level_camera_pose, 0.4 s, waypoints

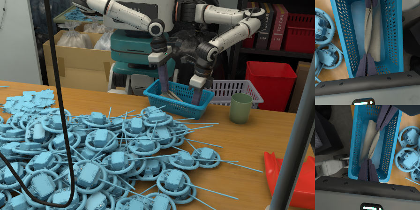R 55 677 1265, 18 98 -9, -45 0 -90, 3. L 173 723 1173, -9 99 4, 45 0 90, 4. Camera 749, 2 52 86, 100 -3 0
R514669566518598491455500410003 L543681543491599504545500590004

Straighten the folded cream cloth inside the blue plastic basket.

R512670564518598491455500410004 L543681543492600506545499590000
